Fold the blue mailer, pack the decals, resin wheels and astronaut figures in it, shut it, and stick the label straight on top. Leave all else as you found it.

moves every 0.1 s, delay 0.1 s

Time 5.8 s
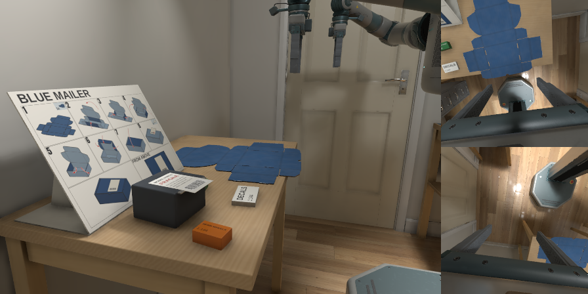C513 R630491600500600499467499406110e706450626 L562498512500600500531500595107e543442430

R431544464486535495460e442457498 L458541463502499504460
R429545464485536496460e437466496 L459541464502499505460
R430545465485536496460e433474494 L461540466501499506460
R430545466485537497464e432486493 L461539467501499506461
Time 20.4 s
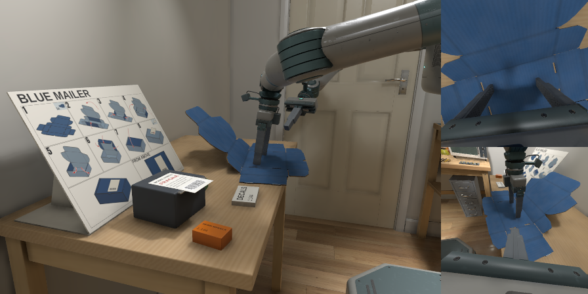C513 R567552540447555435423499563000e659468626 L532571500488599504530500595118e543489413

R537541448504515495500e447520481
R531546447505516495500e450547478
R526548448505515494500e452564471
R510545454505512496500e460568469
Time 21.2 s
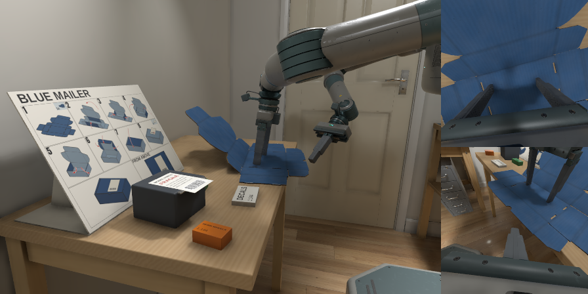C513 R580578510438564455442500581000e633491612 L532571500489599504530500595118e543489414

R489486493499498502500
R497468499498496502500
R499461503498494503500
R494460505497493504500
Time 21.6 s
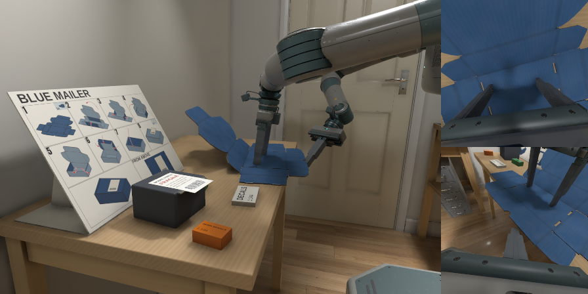C513 R575577507438563454440500580000e631493610 L532571500489599504530500595118e543489414

R489461508497492504500
R482464510496491505500
R476468513496491505500
R470476515496492505500 L505512497
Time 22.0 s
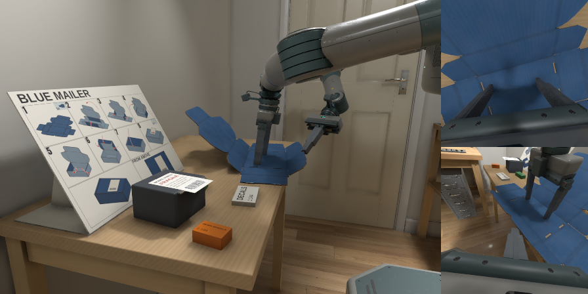C513 R573565508440559446433500574000e633482615 L533571500489599503530500595118e543489414

R466482516496493504500
R463490518
R463497518499498502500
R467503516
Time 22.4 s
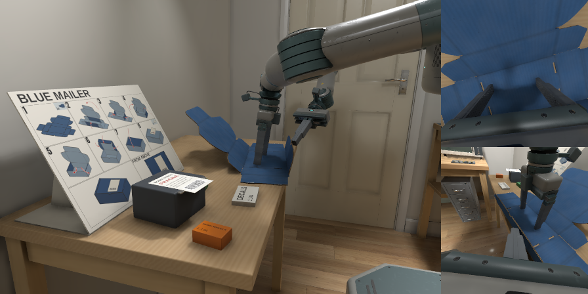C513 R563559512443554438426501568000e636477617 L533571500489599503530500596118e543489414

R474506513
R482507510
R487506509
hold
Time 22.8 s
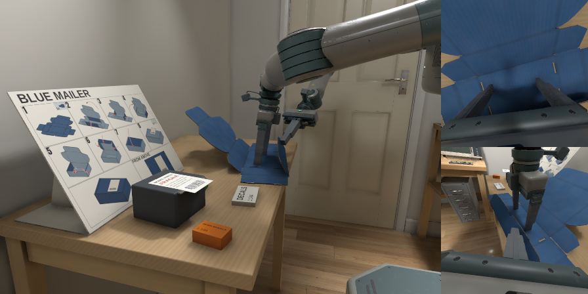C513 R555560516444553436425501567000e635478616 L533571500489599503530500596118e543489414

R498502503
R514496495
R531493487501502500500
R546497481502504499500
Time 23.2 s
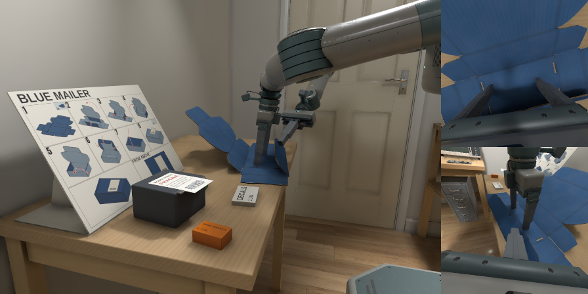C513 R554561517443553437426500567000e635478616 L533571500489599503530500596118e543489414

R549504479503505498500
R536505484502505498500
R520504491
hold
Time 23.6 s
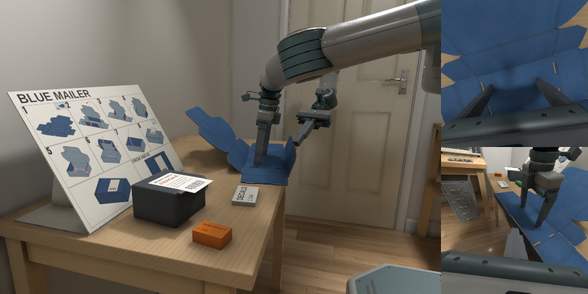C513 R568560511441555441429500571000e636479617 L533571500489599503530500596118e543489414

hold
hold
hold
hold
R499500499
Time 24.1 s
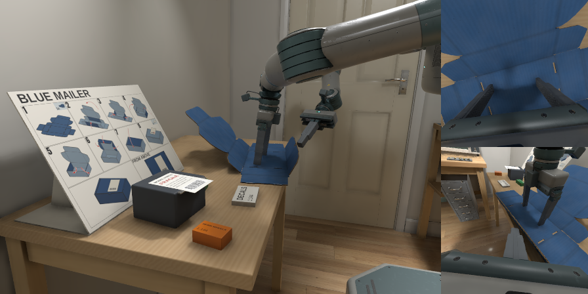C513 R570561511440555442430500572000e637479617 L533571500489599503530500596118e543489414

hold
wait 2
R491497504500494500500
R482494510499489501500
R473492514498488502500
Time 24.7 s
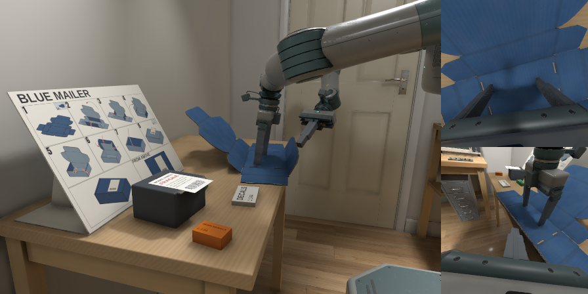C513 R568561511442555440428500570000e636479617 L533571500489599503530500596118e543489414

R469493514498491502500
R467497513
R466501512
R471505511
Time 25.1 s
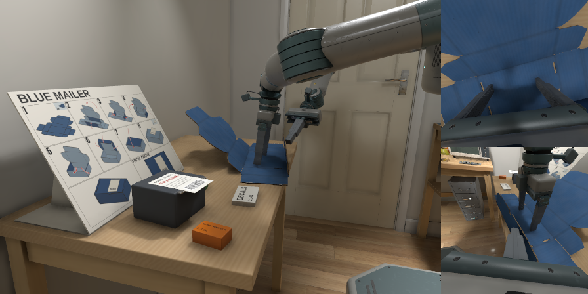C513 R559559515448553433421500562000e636476617 L533571500489599503530500596118e543489414

R477507509
R483506507
R488505505
R492503504
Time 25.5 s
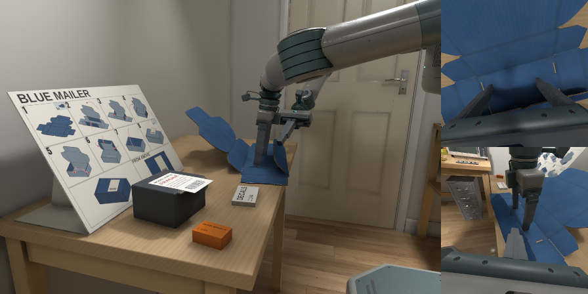C513 R552561518449553432421501561000e634478616 L533571500489599503530500596118e543489414

R496501502
R511496497
R529492490501503501500
R546496484502504499500
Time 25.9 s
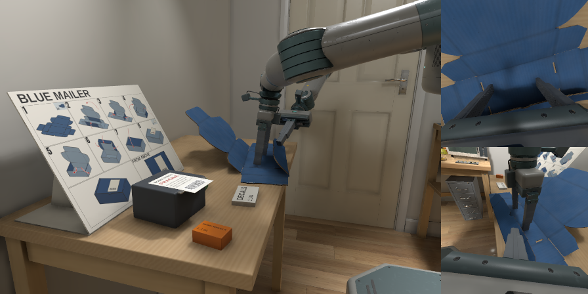C513 R553561518448553433421500562000e634478616 L533571500489599503529500596118e543489414

R553502482503505498500
R540504486503505498500
hold
hold
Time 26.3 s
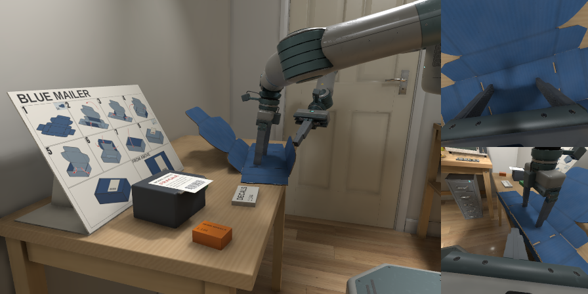C513 R567561513445555437425500566000e637476618 L533571500489599503529500596118e543489414

hold
hold
hold
R502486517497495502540 L505511497500501501500
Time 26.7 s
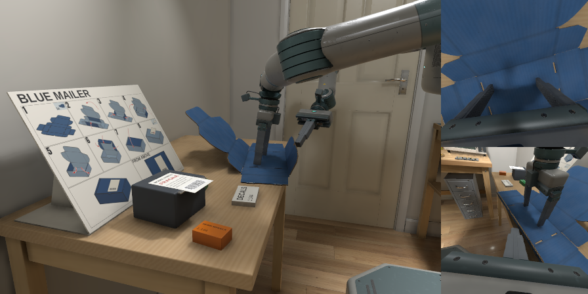C513 R568561513445556438425500566000e637476618 L533571500489599503529500596118e543489414

R502472535494490504540 L505511497501502504500
R495466552492486505540 L504511497502502506500
R486468558493484505540 L504511498502502507500
R471479557494483504540e522510506 L504511498502501506500
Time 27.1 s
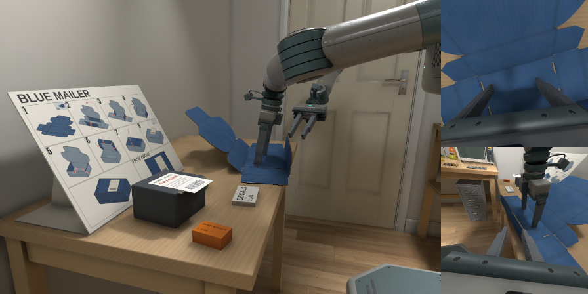C513 R568553523450550429418501558054e648475623 L533571500484599505530500595118e543489413

R459488554495482503530 L503511498502501506500
R450495549496482502500 L503511498502501506500
R446498544497483502500 L503511498502501506500
R445500537498485502500
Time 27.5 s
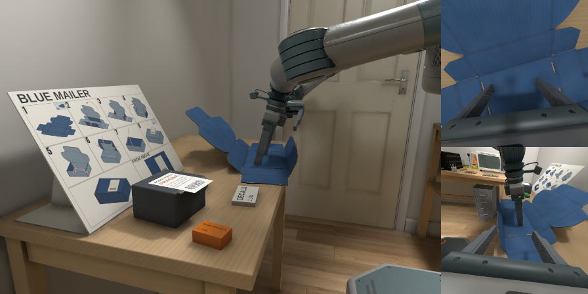C513 R555550541464544418408501540099e651478623 L533571500476597508530500595118e543489411

R444503529498487501500e437516466
R446504521499489501500 L502511498
R449505513500490500500
R452506508501492500500
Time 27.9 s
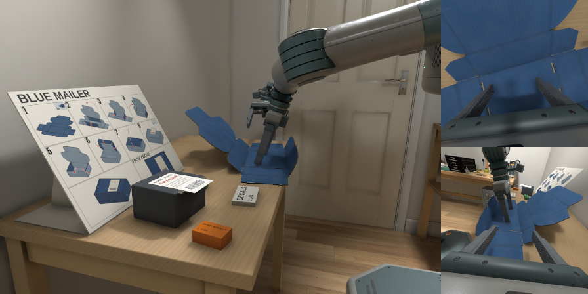C513 R538551551476541412403500526099e632484614 L533571500473596508530500595118e543490411

R458510495501493500500
R464517478501495500500
R473522461
R482526450
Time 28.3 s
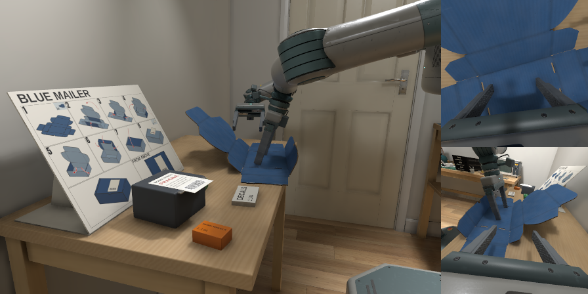C513 R524554550484542410402500518099e613490598 L533571500473596508530500595118e543490411

R487526446e483516474
R490526445e485515475
R492523450e486514476
R494520458e488513479
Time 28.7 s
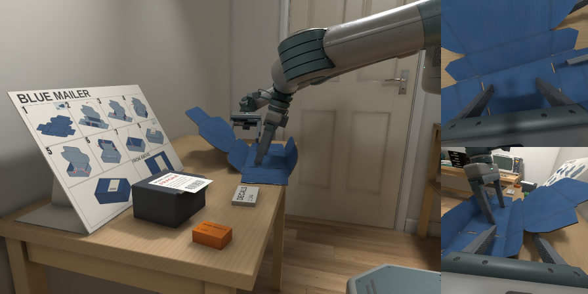C513 R520563533484542411402500517099e607495589 L533571500473596508530500595118e543490411

R495512471
R498507484
hold
hold
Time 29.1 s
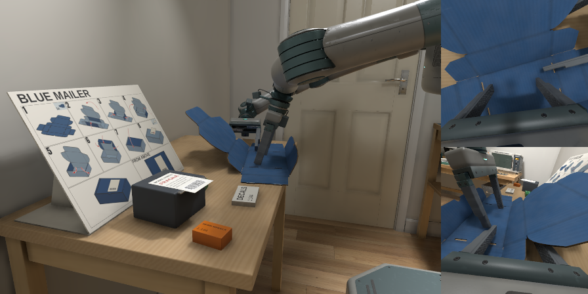C513 R518567523484542411402500518099e604498584 L533571500473596508530500595118e543490411

hold
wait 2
R511500497499500496460
R521500496499500493460
R521500496499500493460
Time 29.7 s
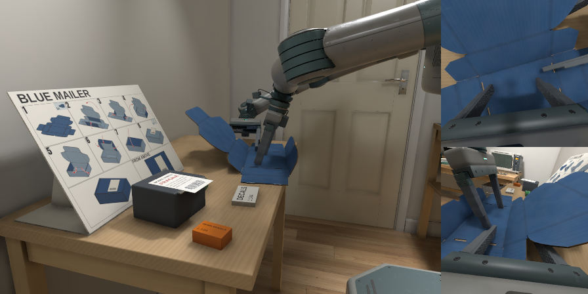C513 R518567523484542411402501518090e604498584 L533571500473596508530500595118e543490411

R514500497499499496460
R506501498499500498460 L502511498
R502500498500500499477
R501500499500500500500
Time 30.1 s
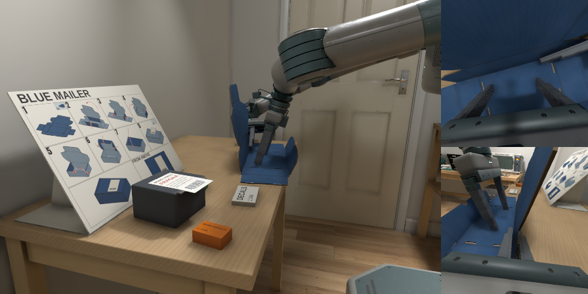C513 R524567522487542410402507517011e607497588 L533571500473596508530500595118e543490411

hold
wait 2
L501485495500497502510
L501460491501492503500
L502437485504486503500
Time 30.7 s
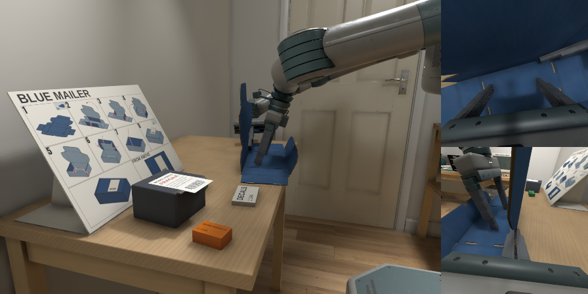C513 R524567522487542410402507517002e607497588 L533570499472596508529501596128e543490411

R502500499 L505429480507482500500
R509500498501502501500 L511447473512479493500
R518500497501505500500 L516468468517476486500
R526500496500507500500 L520484464521474481500
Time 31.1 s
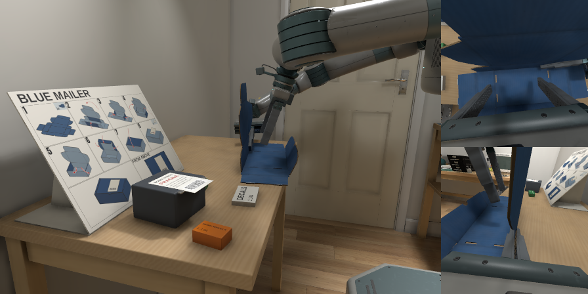C513 R525567522486542410402507518002e607497589 L534550493472595511509491599128e541481404

R530500495500507500500 L521490463523474479500
R532500495500506500500 L521491463523474479500
R530500495500506500500 L520492464523474478500
R526501496500506500500e522498519 L520492465523474478500
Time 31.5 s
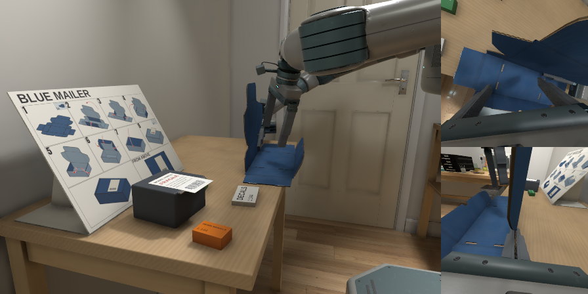C513 R533567521479542412404507527003e617495599 L541546481488595529476469592128e546485380

R521503497e517498513 L518492465523474478500
R514503498500503500500 L516496464522474478500
L513501464522475477500
L510510465521476476500
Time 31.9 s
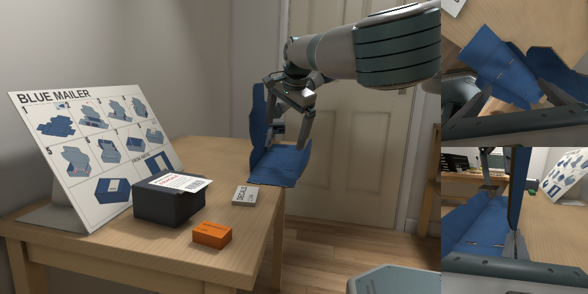C513 R539567520474542413405507531002e624494605 L546544469499586551442458570128e558489354

L507516466521477475500
L504520467521477474500
L502522466521477473500
L500522466521477473500
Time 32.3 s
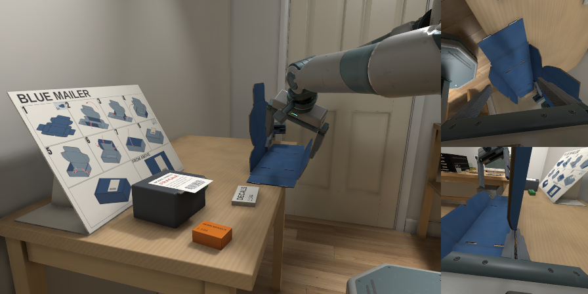C513 R539567520474542413405507532002e624494606 L549549458506571570416466542128e575492335

L499522465521477474500
L498522466520477474500
L498521467519478475500
L498515476514484482500
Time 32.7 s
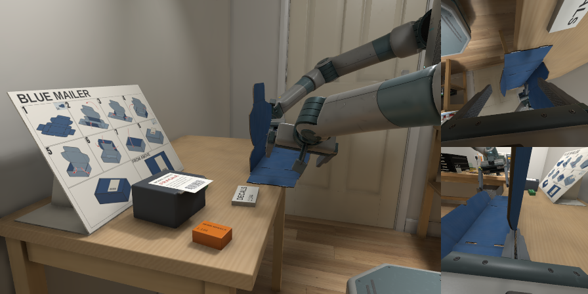C513 R539567520474542413405507532002e624494606 L548557447505551586402488513128e589493324

L499508486508490490500
hold
hold
hold
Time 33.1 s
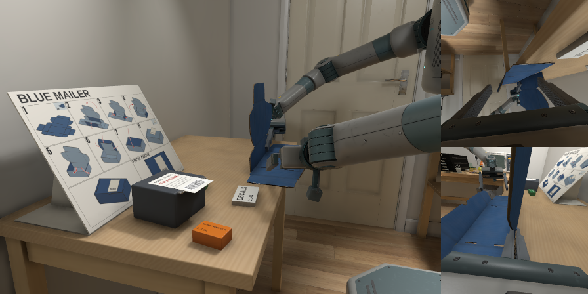C513 R539567520474542413405507532002e624494606 L548560442500542591400500500128e596496320

hold
hold
hold
L501499502
hold
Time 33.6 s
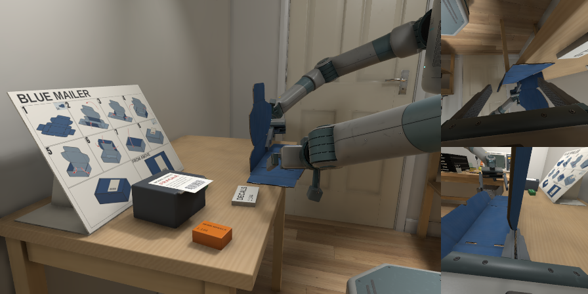C513 R539567520474542413405507532002e624494606 L548560442500542591400500500128e596496320

hold
hold
hold
L505504511
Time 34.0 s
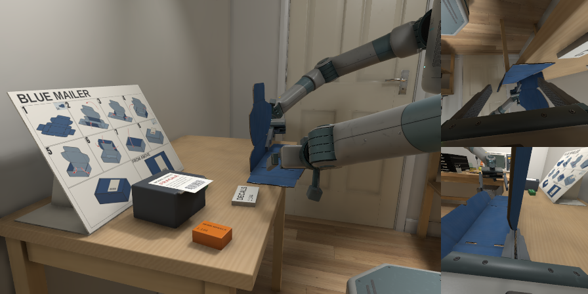C513 R539567520474542413405507532002e624494606 L548560443500542591400500500128e596496320

L508509522
L511514532500501500500e486517516
L508514534
L496510528
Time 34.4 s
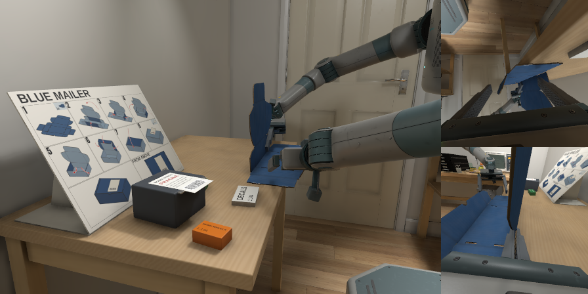C513 R539567520474542413405507532002e624494606 L550563449501542591400500501128e594499323

L481505521
L470501516
L465499514
L464498514
